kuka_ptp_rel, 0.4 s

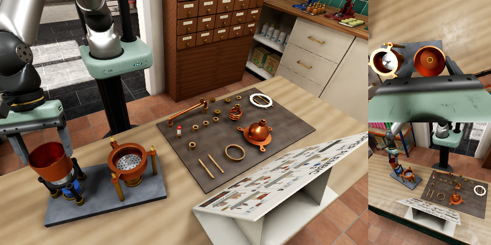R joints 22 40 -8 81 15 41 -22, 647 -292 196, 32 -9 -94, -26 -97 0, 78. Torso joints 583. Base. Camera 1053 -181 588, -61 39 -69, 51 86 4

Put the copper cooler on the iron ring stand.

PTP_REL {A1 0.48, A2 0.96, A3 0.86, A4 1.87, A5 0.72, A6 -3.61, A7 -0.91}
GRIP(68.2)
